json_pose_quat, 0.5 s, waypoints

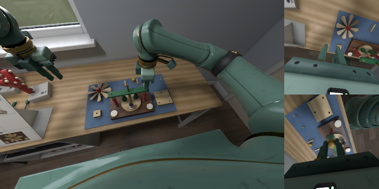R 415 -90 214, 0 0 -100, -98 21 0, 25. L 500 298 259, 0 0 -100, 0 -100 0, 26. Base. Camera 149 -14 569, 51 -11 -85, -21 -98 0
{"right": {"position": [0.415, -0.090, 0.214], "rotation": [0.001, -0.630, 0.776, 0.001], "gripper": 0.025}, "left": {"position": [0.500, 0.298, 0.259], "rotation": [0.001, 1.000, 0.001, -0.001], "gripper": 0.026}, "base": [0.000, 0.000, 0.000]}

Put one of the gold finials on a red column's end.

{"right": {"position": [0.418, -0.086, 0.205], "rotation": [0.003, -0.631, 0.776, 0.001], "gripper": 0.000}, "left": {"position": [0.500, 0.297, 0.259]}}
